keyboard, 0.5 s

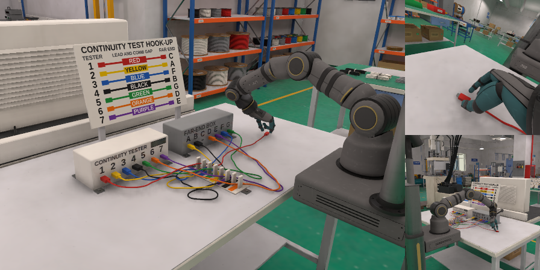R 275 501 1334, 24 90 37, 85 0 -53, 12, tips 13 22 105, 13 57 105, 6 37 62. Base. Camera 525, 1 37 93, 100 -3 0

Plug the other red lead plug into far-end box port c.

> f4 x5 thumb 0 5 0 index 0 -5 0
